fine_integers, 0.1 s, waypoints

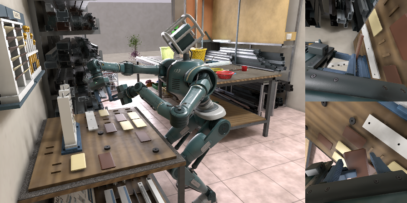R 558 18 168, -17 33 -93, 69 -64 -35, 74. L 519 7 165, 68 -63 -36, -18 33 -93, 4. Base. Camera 704 1266 532, -31 -90 -30, -94 34 -3
55785,1764,16783,-25428,-10748,362,7404,51917,740,16536,-7640,21008,-13649,404,0,0,0

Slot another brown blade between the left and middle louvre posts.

55896,1410,17807,-25401,-10819,331,7404,52499,1290,15790,-7598,21031,-13680,4,-6,-41,0
